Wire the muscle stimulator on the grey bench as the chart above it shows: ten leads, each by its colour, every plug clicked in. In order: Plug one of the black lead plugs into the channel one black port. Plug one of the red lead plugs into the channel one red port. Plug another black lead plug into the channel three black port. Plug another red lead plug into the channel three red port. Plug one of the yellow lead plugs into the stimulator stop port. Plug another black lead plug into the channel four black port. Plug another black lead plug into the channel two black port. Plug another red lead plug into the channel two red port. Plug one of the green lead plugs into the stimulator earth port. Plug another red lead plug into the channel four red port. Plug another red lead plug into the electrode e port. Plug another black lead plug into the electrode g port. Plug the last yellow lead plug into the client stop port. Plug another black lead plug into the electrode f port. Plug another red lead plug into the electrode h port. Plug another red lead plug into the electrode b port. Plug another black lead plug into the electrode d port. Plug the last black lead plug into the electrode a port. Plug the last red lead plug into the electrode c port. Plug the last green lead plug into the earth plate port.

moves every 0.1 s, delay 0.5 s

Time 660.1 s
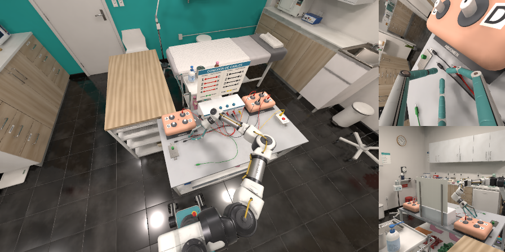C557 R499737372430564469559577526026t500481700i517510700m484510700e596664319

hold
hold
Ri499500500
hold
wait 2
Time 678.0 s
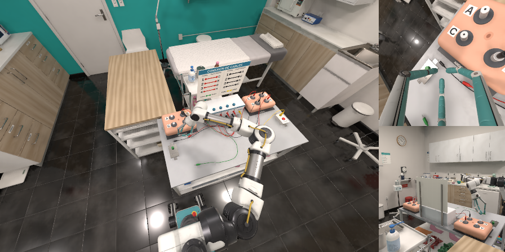C557 R480721370449585488577551538026t500481700i517510699m483510700e591651322

R501520499495504507500
R501512499
hold
R499501498500500501500
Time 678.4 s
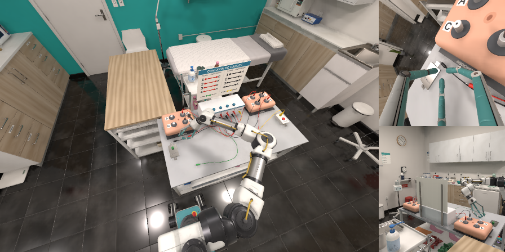C557 R480730369432571483568570522026t500481700i517510699m483510700e596662319

hold
hold
hold
R500499499t500496500i496498501m505497500
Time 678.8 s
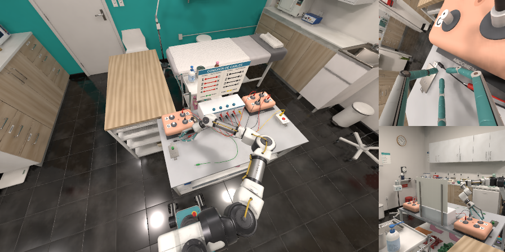C557 R480736369426565482563576515026t500481700i517510699m483510700e597666319

hold
Rt500496500i496497500m505497500
Rt500496500i497498499
hold
hold
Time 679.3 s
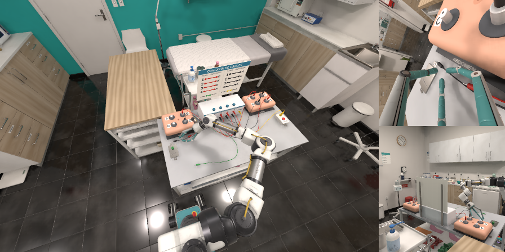C557 R480737369425564482562577515026t500481700i517510699m483510700e597666319

hold
hold
hold
R494500498
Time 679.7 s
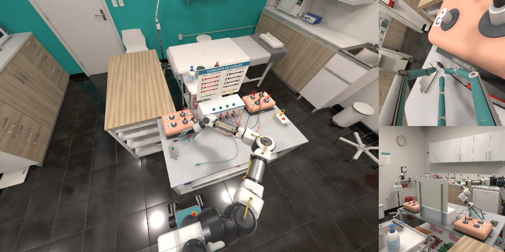C557 R480737369425564482562577515022t500475700i512507700m489506700e597666318

R489502497
R481506496
R475509495
R474510495
R478510495
R485509496
R491509497
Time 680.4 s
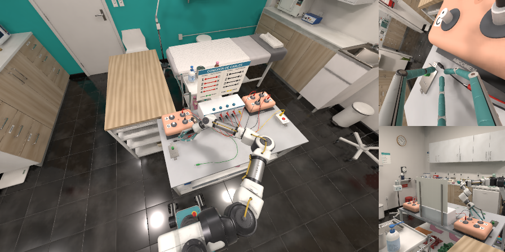C557 R478737369425564482562577515022t500474700i511506699m489506700e595667319

R496508498
R498506499
R499503499
hold
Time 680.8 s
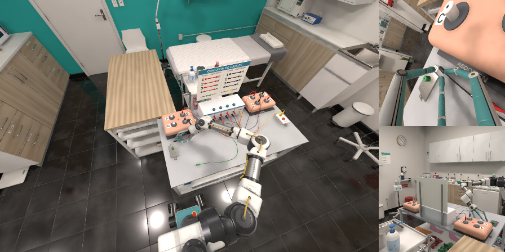C557 R471741368425564482562577515022t500474700i511506699m489506700e591669322

hold
hold
hold
hold
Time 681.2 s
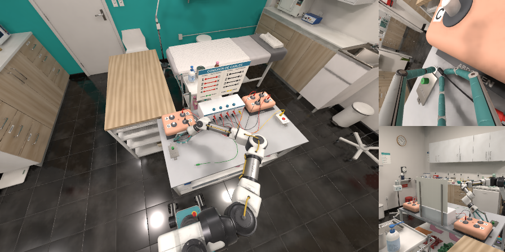C557 R470744367425564482562577515022t500474700i511506699m489506700e590670322

Ri497498501m504498500
hold
Ri496498500m505498500
Ri494497499m505498499
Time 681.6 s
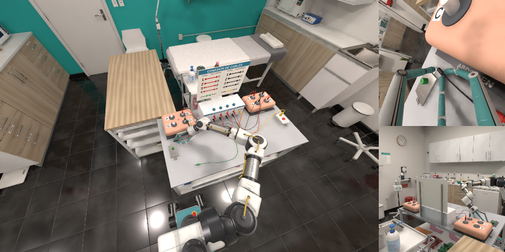C557 R470744368425564482562577515022t500474700i511506699m489506700e590670322

Ri493497498m506497498
Ri492497498m508497498
Ri491498497m508498497
Ri491499497m509499497
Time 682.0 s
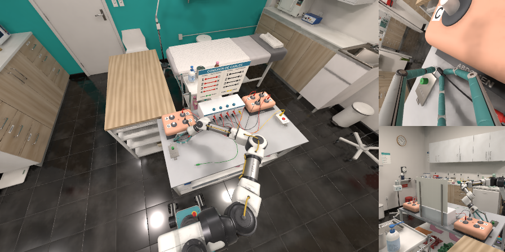C557 R470744368425564482562577515019t500474700i510505701m491505700e590670322

Ri491501497m509500497
hold
hold
hold
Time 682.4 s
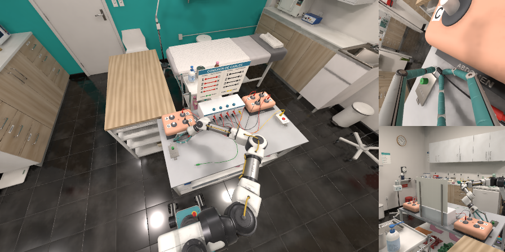C557 R470744368425564482562577515016t500474700i508503700m492503700e590670322

hold
hold
R499497499
R499494499500499499500
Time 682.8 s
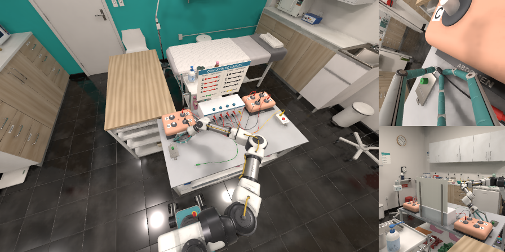C557 R470744368425564482562577515017t500474700i508505700m493504700e590670322

R499485499501499498500
R498476499503498496500e498483502
R498467500506496493500e495473504
R497462501508494489500
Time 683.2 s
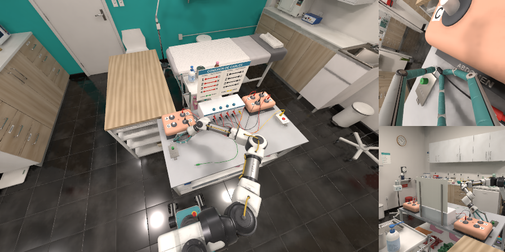C557 R470744368425564482562577515017t500474700i508505700m493504700e590670322

R496466501509494488500
R497474502508495490500
R498484500505496493500
hold
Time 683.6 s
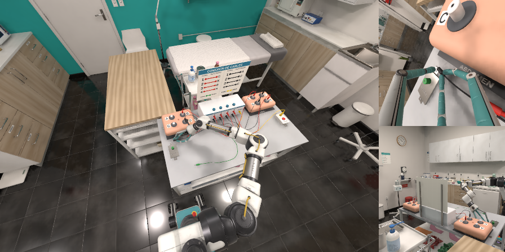C557 R469738368428567482565574519017t500474700i508505700m493504700e589665323

hold
hold
hold
R498495500502499498500
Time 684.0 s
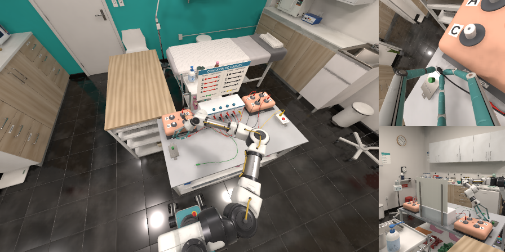C557 R469730369437576485571564529017t500474700i508505700m493504700e586657325

R497491502504498496500
R495483504507496492500
R494476506510494488500
R493471508512492484500
R492468511514491483500
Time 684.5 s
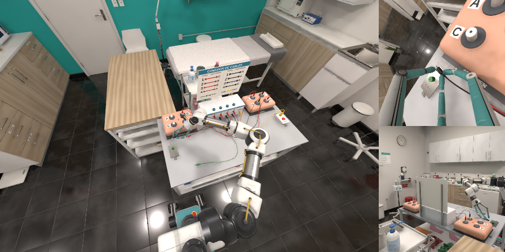C557 R469729369439577484572563530017t500474700i508505700m493504700e586656325

R491468513514491482500
R491468514515491481500e462467505
R490470516515491481500e458467504
R489471517515491481500
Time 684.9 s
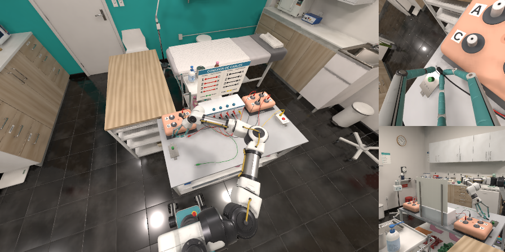C557 R469725371447584488575553538017t500474700i508505700m493504700e580649327

R489472518515491481500
R489474519514490481500
R488476521515490481500
R488478522515490482500
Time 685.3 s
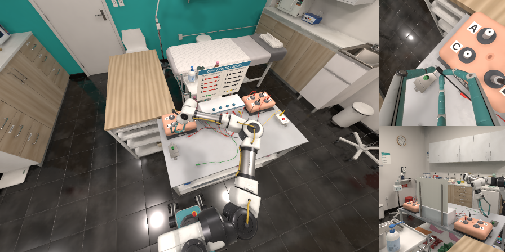C557 R467716376465594498579530553017t500474700i508505700m493504700e568639328

R487481523515491482500
R487483524515491482500
R487486525515491481500e453493494
R487489525515490481500e453496494
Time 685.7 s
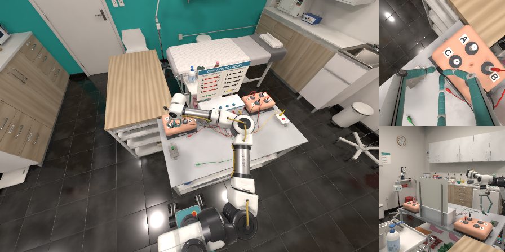C557 R465708384485598510576505565017t500474700i508505700m493504700e553630329

R487494526515490481500e453501494
R487498527515490482500e456505494
R487505527515491482500
R488511526514491483500
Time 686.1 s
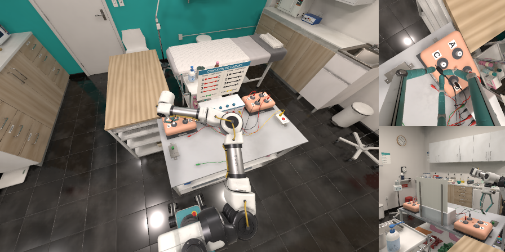C557 R463702393503597526567479571017t500474700i508506700m493504700e538627328

R489518524512492485500
R491521521510493488500
R493520516
R495516510504498496500
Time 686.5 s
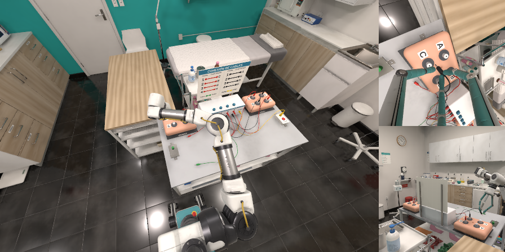C557 R460699403519589542552454572017t500474700i508506700m493504700e524627325

hold
R498504501
hold
hold
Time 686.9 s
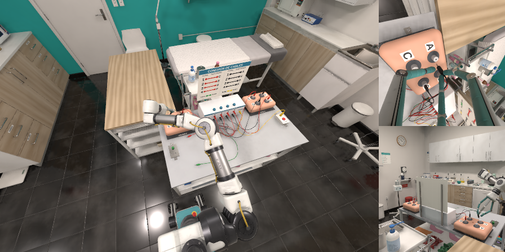C557 R458705412529579555537438569017t500474700i507506700m492503700e515633324

hold
R498499499499500495500
R497500500497500489500
R495500500495499485500
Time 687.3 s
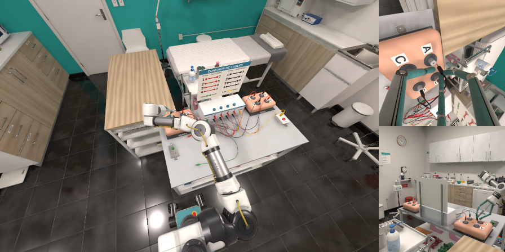C557 R457708414530577557535436568017t500474700i507506700m492503700e513636324

R494501499495500484500e451537483
R496499498497500488500e463533487
Re478522492
R501499497
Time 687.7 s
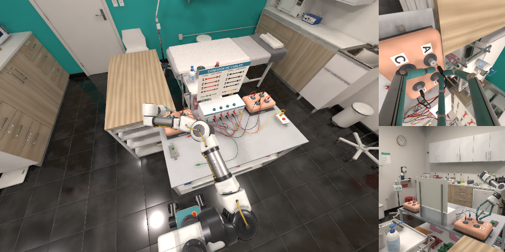C557 R457708415533576556532435569017t500474700i507506700m492503700e509638324

hold
hold
hold
R499499497500500499500
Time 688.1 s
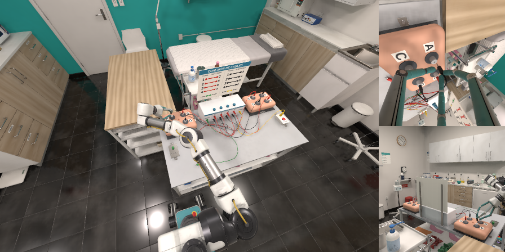C557 R457708415544573553523435572017t500474700i507506700m492503700e498647320

R497500497
R496502496500500498500
R496503495
R498504496e495513498
R500504498e498514500
